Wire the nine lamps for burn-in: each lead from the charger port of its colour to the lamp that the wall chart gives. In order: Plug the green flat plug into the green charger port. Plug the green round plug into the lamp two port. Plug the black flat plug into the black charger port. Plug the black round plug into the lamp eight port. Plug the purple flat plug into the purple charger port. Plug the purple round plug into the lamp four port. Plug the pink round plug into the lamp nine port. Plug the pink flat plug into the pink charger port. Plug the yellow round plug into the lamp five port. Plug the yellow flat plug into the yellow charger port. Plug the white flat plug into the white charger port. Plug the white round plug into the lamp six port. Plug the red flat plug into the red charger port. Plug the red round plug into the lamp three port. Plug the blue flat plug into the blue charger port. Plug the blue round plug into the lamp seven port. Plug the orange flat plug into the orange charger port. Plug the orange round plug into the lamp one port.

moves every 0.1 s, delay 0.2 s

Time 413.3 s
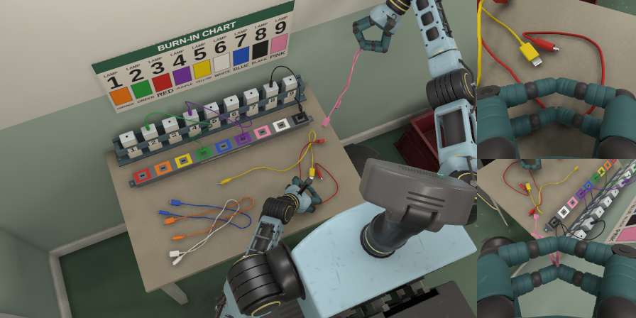C566 R579748445450579465415465539000t519496609i519506610m481506610r481495609e621721391 L549829367552568551570500429000t519505609i519494609m481494608r481505608e492784268

R498492496499500500500e499490502
R498492496499500500500e499490501
R498492496498500501500e497491501 Le500500500
R497493496e495492502
R497492496499499500500e495492501 Le500502500
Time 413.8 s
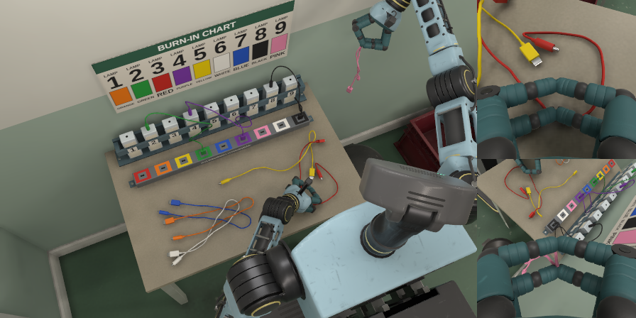C566 R578745444451579463415465539000t519496609i519506610m481506610r481495609e620719391 L549829367552568551570500429000t519505609i519494609m481494608r481505608e492784268

R497492496499499500500e495492499
R497492496e496492500
R497492496499499500500e495492499
R497492496e496492499
R497492496499499500500e495491499
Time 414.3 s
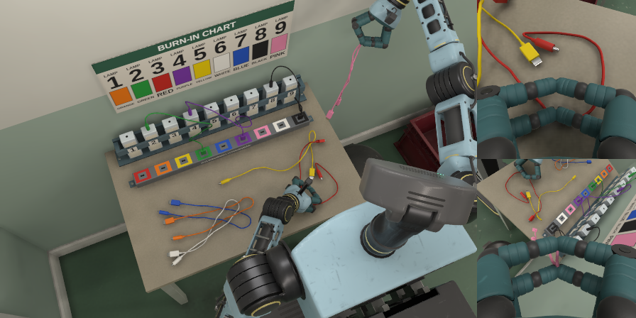C566 R577742444451578461415465539000t519496609i519506610m481506610r481495609e619715391 L549829367552568551570500429000t519505609i519494609m481494608r481505608e492784268

R497493495e496493501
R497492495499499501500e496492500
R498493495e496492501
R498492496499500500500e494491500 Le500500500
R498492496499500500500e494491501
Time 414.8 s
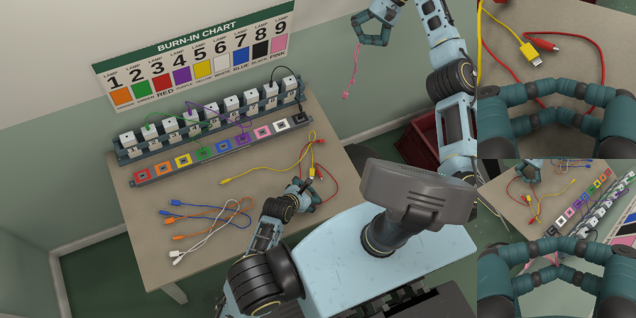C566 R576740443451577459414466539000t519496609i519506610m481506610r481495609e618713391 L549829367552568551570500429000t519505609i519494609m481494608r481505608e492784268

R497492496499499500500e493490499
R498494496499499500500
R498495496
hold
hold
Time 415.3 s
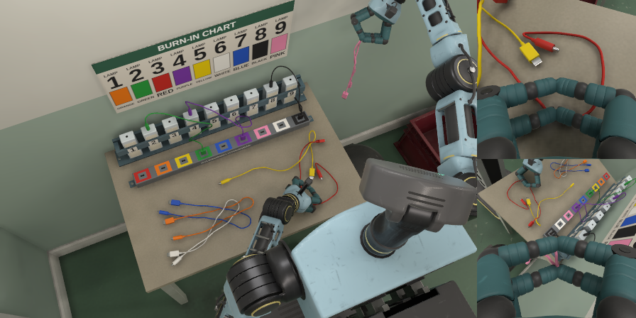C566 R575737442451576458414466538000t519496609i519506610m481506610r481495609e617709391 L549829367552568551570500429000t519505609i519494609m481494608r481505608e493784268

hold
hold
hold
hold
hold
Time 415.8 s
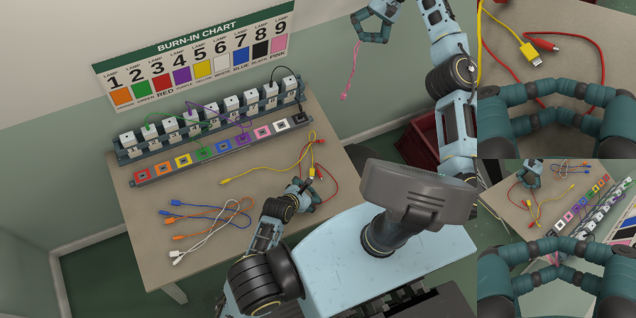C566 R575736442451576457414466538000t519496609i519506610m481506610r481495609e616708391 L549829367552568551570500429000t519505609i519494609m481494608r481505608e493784268

hold
hold
hold
hold
hold
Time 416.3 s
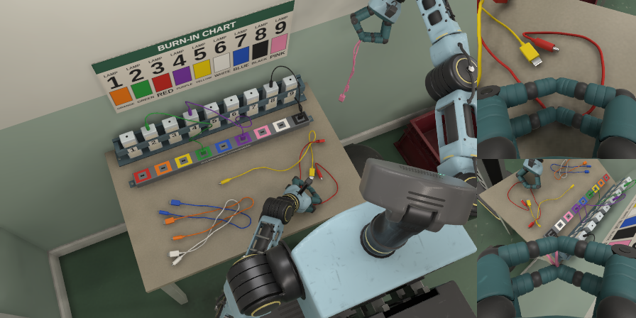C566 R575736442451576457414466538000t519496609i519506610m481506610r481495609e616708391 L549829367552568551570500429000t519505609i519494609m481494608r481505608e493784268

hold
hold
hold
hold
hold
